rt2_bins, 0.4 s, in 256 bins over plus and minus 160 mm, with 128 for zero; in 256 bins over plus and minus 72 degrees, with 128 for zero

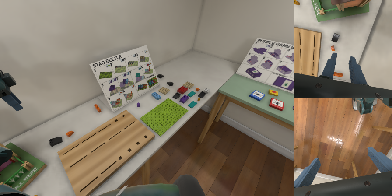R 271 -388 281, 1 1 -100, 0 100 1, 110. L 313 586 245, 5 -3 -100, 52 85 0, 29. Base. Camera 110 23 583, 72 20 -66, 27 -96 0

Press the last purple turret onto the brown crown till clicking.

0 128 128 128 128 128 128 0 187 69 96 124 122 143 158 128 128 128
